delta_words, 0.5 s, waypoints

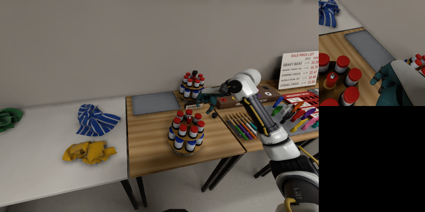R 219 424 471, -12 99 -9, -58 0 81, 29, tips 15 17 125, 15 77 125, 7 43 74, -9 40 66, -21 39 59. Base. Head -16 38. Camera 644, 1 66 75, 100 -1 0

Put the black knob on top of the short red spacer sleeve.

R right 124 down 111 away 112 tipaway 2 cw 33 tipright 6 open 1t500499500i500500500m500500500r500500499l500500500 B500500500 E499500
